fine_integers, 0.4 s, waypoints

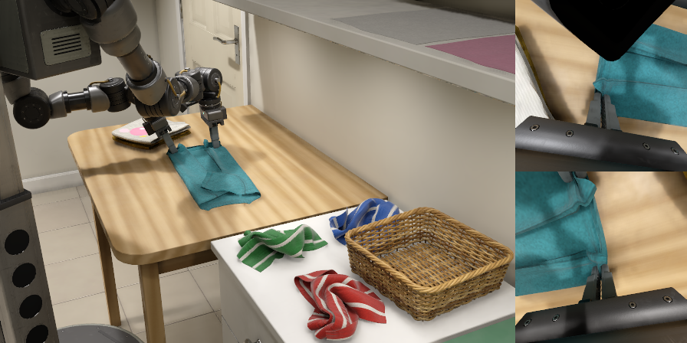R 584 -84 16, 5 -7 -100, 53 85 -3, 5. L 469 -11 19, 30 -23 -93, -54 -84 3, 4. Camera -685 -1298 691, 71 58 -40, 63 -78 -2
58353,-8416,1634,8539,29569,-778,458,46895,-1086,1860,28375,-8270,5373,430

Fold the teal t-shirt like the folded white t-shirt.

58281,-8595,2083,8549,29577,-809,0,46819,-1208,2304,28345,-8276,5502,0
